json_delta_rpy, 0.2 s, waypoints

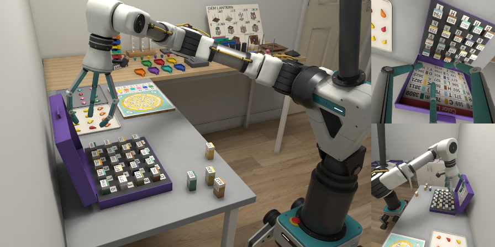R 818 -267 167, 26 4 -96, 26 96 11, 64, tips 0 -39 199, 34 19 199, -33 19 199. Base. Camera 947 534 594, -42 -76 -49, -88 47 3

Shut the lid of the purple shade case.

{"arm": {"position": {"x": 1.5, "y": 32.0, "z": 45.3}, "rotation": {"roll": 2.4, "pitch": -8.4, "yaw": -7.4}, "thumb": {"thumb_x": 0.0, "thumb_y": 0.2, "thumb_z": 0.0}, "index": {"index_x": -0.2, "index_y": 0.0, "index_z": -0.1}, "middle": {"middle_x": -0.3, "middle_y": 0.1, "middle_z": 0.0}}, "base": {"forward": -0.1, "left": 0.0, "turn_left": 0.0}}
